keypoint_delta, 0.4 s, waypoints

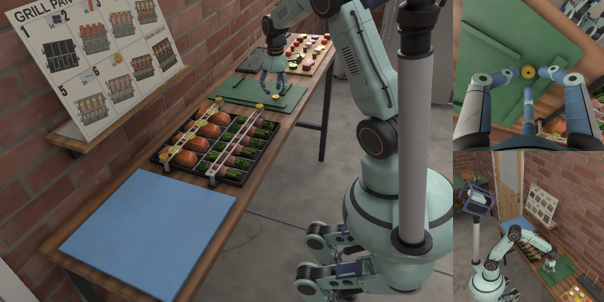R 128 642 1169, 0 100 0, -45 0 -89, 40, tips 0 -27 147, 25 13 146, -24 14 147. Base. Camera 692, -6 62 78, 100 10 0

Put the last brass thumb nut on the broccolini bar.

R500527500501499504497499496i501499500m500500500 B500500500
